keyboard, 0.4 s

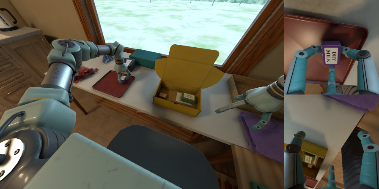R 426 373 223, -2 99 14, -52 11 -85, 142, tips 0 -82 147, 71 41 147, -70 41 147. L -156 497 599, -1 100 0, 97 1 26, 47, tips 0 31 146, 28 -17 146, -26 -15 146. Base. Head 23 49. Camera 521, 0 75 66, 100 0 0

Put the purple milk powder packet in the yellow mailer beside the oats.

L> d22 r72 s11 e10 x15 index 1 1 0
